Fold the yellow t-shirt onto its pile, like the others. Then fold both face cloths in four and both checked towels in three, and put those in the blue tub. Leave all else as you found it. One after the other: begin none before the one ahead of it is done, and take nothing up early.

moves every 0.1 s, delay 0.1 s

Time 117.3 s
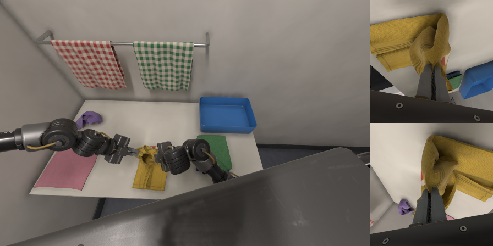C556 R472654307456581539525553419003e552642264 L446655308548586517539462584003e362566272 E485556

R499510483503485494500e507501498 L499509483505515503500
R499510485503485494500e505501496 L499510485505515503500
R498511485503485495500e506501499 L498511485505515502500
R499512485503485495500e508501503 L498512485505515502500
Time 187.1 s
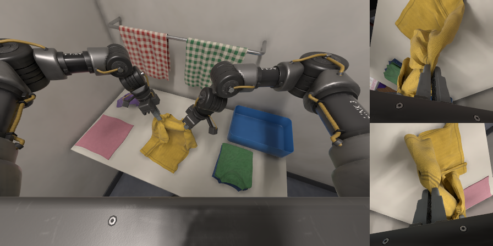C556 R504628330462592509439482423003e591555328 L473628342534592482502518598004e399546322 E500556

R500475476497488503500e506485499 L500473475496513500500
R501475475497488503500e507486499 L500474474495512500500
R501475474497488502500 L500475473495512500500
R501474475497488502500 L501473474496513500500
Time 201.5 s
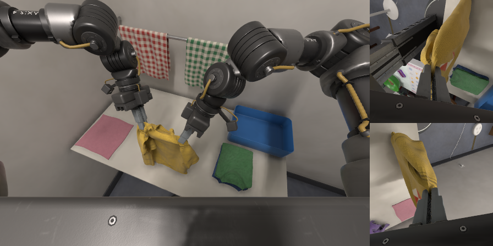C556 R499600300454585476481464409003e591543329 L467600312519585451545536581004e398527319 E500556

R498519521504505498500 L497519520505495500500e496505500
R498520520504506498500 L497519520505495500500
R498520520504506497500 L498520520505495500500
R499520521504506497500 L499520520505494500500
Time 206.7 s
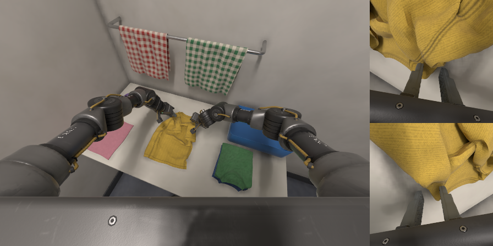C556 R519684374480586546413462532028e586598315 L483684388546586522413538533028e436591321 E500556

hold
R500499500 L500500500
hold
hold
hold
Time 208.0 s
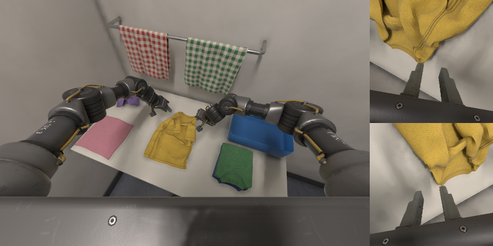C556 R527668368479588542410465527031e599590316 L474668388544588518414535537031e420581323 E500556

R510481479497489495500 L479481490501511505500e478478502
R509482476497489495500 L477482488501511505500
R508483473497489495500 L476482485501511505500
R507485470497489495504 L474484483501511506503
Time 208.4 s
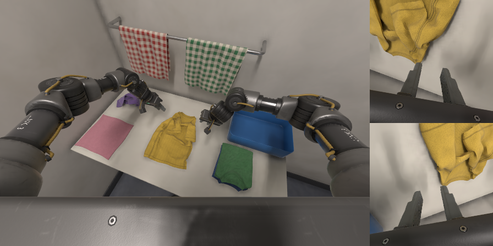C556 R531661358479591535405472513032e604584317 L464660382539591514419527551033e409573323 E500556

R506486468497489494500 L473486481501511506500
R505488465497490494500 L471489479500511505500
R504491465497490495500e503490503 L471491478500510505500
R503494468497491496500e501491503 L474493479501509504500
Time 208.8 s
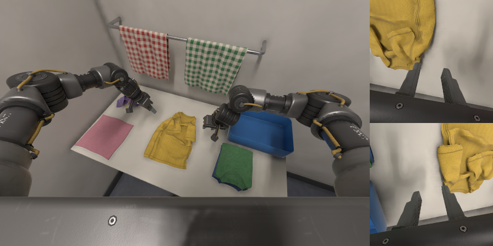C556 R533655344481594529402480499036e607579317 L452655374533594509426520564036e397567320 E500556

R502496474497493497500 L480496483501507503500
R502498480498495498503 L486498487500505502503
R501500489 L493499493
R500501497499499499500 L497500498
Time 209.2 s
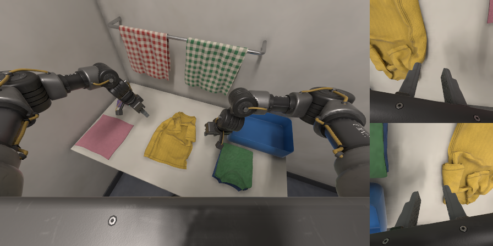C556 R534654335482595526402483492039e607578318 L445654368531595508430517570040e390564317 E500556

hold
R500500500 L500500500500500501500
hold
hold
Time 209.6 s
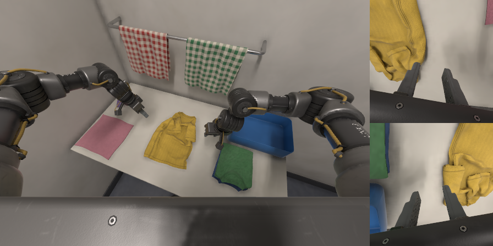C556 R534654335482595525402484492039e607578318 L445654368530595507430517570039e391564317 E500556

hold
hold
R496502503499501500500
R491504506499502499503
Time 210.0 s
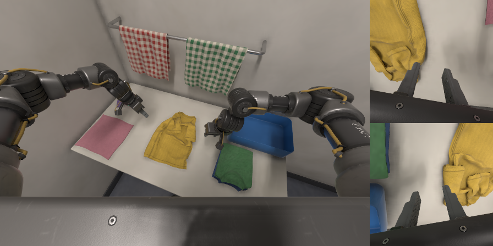C556 R534654335482595525402484492039e606578319 L445654368530595507430516570039e390564317 E500556

R485507509498502498500
R482510511497503498506
R480513512496504498500
R480515513496504498503
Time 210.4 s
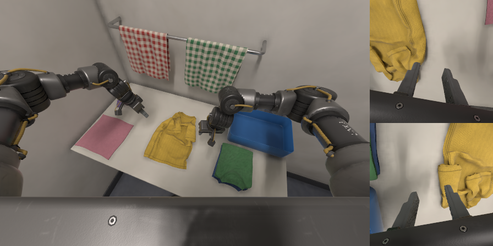C556 R527659340486597521401486498045e596580322 L445654368530595507430516570039e391564317 E500556

R481517512496504498500
R483518511496504497504
R484518510497504497500
R486519509497504498503 L500500500
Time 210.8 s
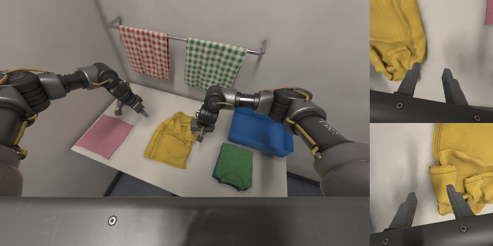C556 R519666345491598516401490504052e582583324 L445654368530595508430516570039e391564317 E500556

R489520507496504498500
R491521506496504497500
R493522505497503497500
R494523503497503497500e476507498
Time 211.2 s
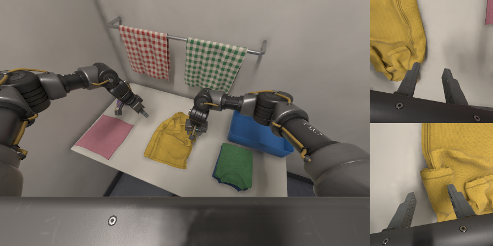C556 R514676348496599510401495510055e572588323 L445654368530595507430516570039e391564317 E500556

R495523502497503497500
R496521502497503497500
R498518501498502497500
R499513501499501498500
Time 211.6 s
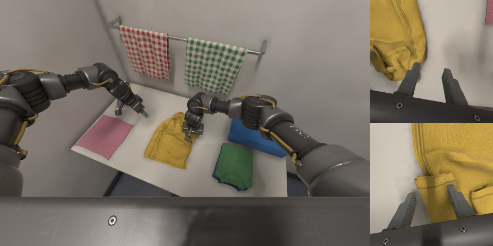C556 R513685349501600506401500514055e562591321 L445654368530595507430516570039e391564317 E500556

R500506500
hold
R501500500500500500500
hold
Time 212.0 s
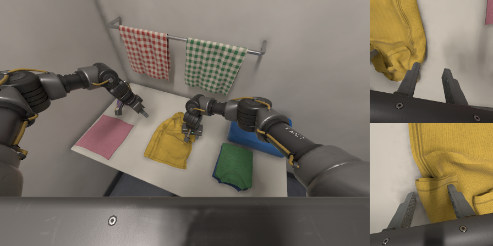C556 R513687349502600505401501515055e561592321 L445654368530595508430516570039e391564317 E500556

hold
R500500500500500500490
hold
hold
hold
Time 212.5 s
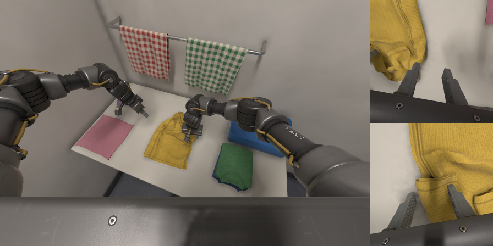C556 R513687349502600505401501515046e561592321 L445654368530595507430517570039e391564317 E500556

R500500500
hold
R500500500500500500491
hold
hold
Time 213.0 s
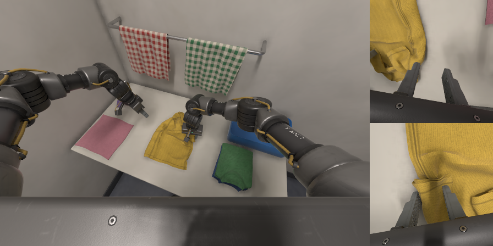C556 R513687349501600505401501515036e561592321 L445654368530595507430516570039e391564317 E500556

hold
R500500500500500500491
hold
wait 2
R500500500500500500490
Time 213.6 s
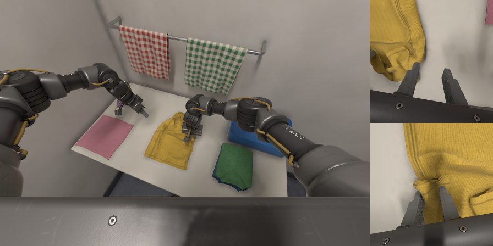C556 R513687349501600505401501515027e561592321 L445654368530595507430516570039e391564317 E500556

hold
hold
hold
R501501500500500500492
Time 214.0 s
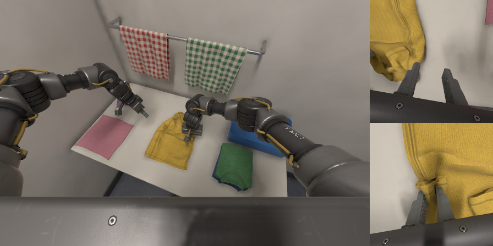C556 R513687349501600505401501515018e561592321 L445654368530595507430516570039e391564317 E500556

hold
hold
R500500499
R500500499500500500495
R500501500500500500495
